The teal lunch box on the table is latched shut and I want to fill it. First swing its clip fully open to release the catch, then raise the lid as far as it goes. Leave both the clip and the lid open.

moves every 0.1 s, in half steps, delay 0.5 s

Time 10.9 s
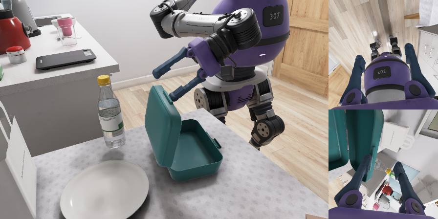C529 R493556380418553479449415488058e500532461 L619515471500600500409500459100e690471506

R476510494502500489500
hold
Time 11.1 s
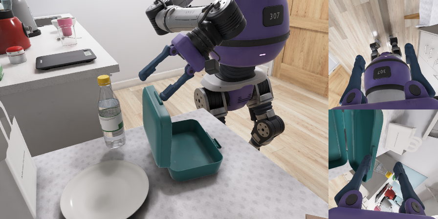C529 R487556379425563481439423485058e496529462 L619515471500600500409500459100e690471506

hold
hold
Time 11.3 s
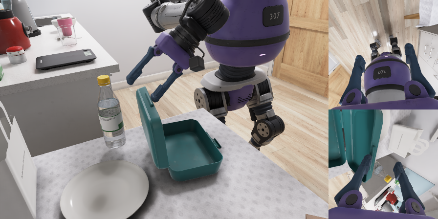C529 R482556377430570482432428483058e494527462 L619515471500600500409500459100e690471506

R500494500
R500484500502500501513
